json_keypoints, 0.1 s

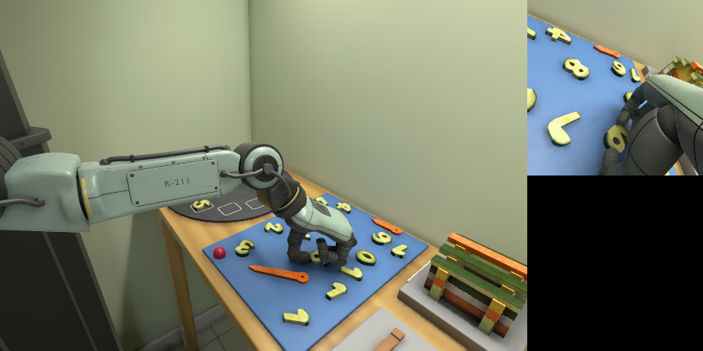R 388 257 866, 2 1 -100, 92 40 2, 22, tips 22 27 129, 22 84 130, 8 52 84, -14 49 75. Base. Camera 415 -185 1270, -28 85 -44, 95 32 0
{"arm": {"points": [385.0, 255.4, 985.5, 368.2, 248.2, 865.0, 407.0, 265.1, 866.0], "thumb": [21.8, 27.0, 128.5], "index": [22.5, 84.4, 130.1], "middle": [7.8, 52.4, 83.8], "ring": [-13.7, 48.5, 75.0]}, "base": [0.0, 0.0, 0.000]}

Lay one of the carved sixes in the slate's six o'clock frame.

{"arm": {"points": [385.0, 254.7, 985.4, 369.9, 247.9, 865.0, 405.3, 263.4, 865.9], "thumb": [21.7, 29.3, 128.4], "index": [22.7, 82.6, 129.1], "middle": [7.8, 52.3, 81.2], "ring": [-13.7, 48.5, 72.7]}}
